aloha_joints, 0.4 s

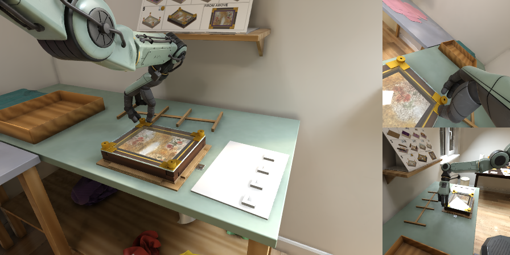R joints -30 43 39 37 -86 -97, 549 414 74, 1 0 -100, -56 83 0, 28, tips 20 32 148, 31 79 150, 8 79 149, -13 48 78. Torso joints 740. Base. Camera 242 -281 411, 53 71 -46, 79 -61 -3
[-0.529, 0.756, 0.687, 0.644, -1.501, -1.700, 0.24, 0.020, 0.032, 0.148, 0.031, 0.079, 0.150, 0.008, 0.079, 0.149, -0.013, 0.048, 0.078, 0.740, 0.000, 0.000, 0.000]

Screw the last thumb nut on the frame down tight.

[-0.530, 0.779, 0.643, 0.644, -1.503, -1.732, 0.26, 0.020, 0.031, 0.148, 0.031, 0.081, 0.150, 0.008, 0.081, 0.150, -0.013, 0.048, 0.079, 0.740, 0.000, 0.000, 0.000]
